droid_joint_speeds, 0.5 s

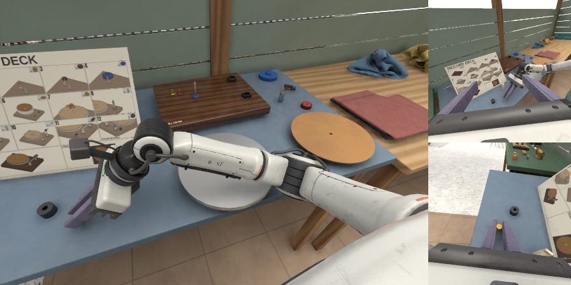R joints 50 15 -58 103 -118 65 -10, 443 139 35, 15 74 -66, 98 -20 0, 17. L joints 27 56 49 132 -65 98 9, 328 280 348, 65 -67 -35, -71 -70 3, 128. Torso joints 277. Base. Head -26 44. Camera 144 -36 431, 65 -32 -69, -44 -90 0

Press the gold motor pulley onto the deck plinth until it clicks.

[-0.05, 0.50, 0.28, 0.32, 0.10, 0.06, 0.17, 1.00, 0.00, 0.00, 0.00, 0.00, 0.00, 0.00, 0.00, 0.00, 0.000, 0.000, 0.000, 0.000, 0.00, 0.00]
